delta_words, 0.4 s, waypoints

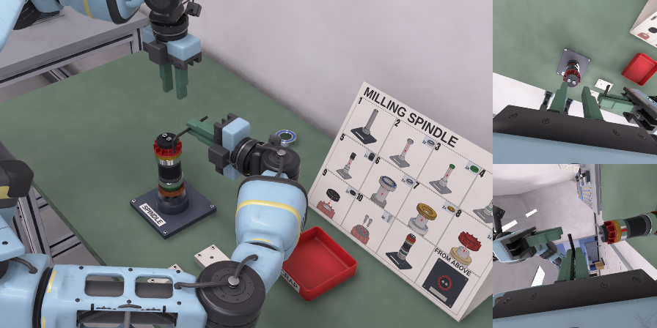R -94 741 997, -76 0 65, 1 100 0, 5. L -135 701 1069, 0 100 0, 76 0 -65, 28. Base. Camera 1006, 0 64 77, 100 -1 0

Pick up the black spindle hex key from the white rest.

R left 1 up 3 away 44 tipright 1 close 5 L up 1 B500499500
